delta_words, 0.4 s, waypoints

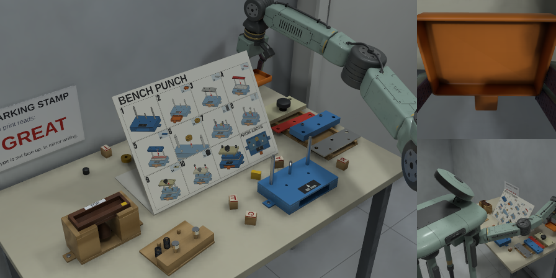R 116 761 1511, -11 98 14, -76 0 -65, 105. Base. Camera 1657, 0 55 83, 100 1 0

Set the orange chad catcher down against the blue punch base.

R up 6 tipaway 0 close 5 B500500500
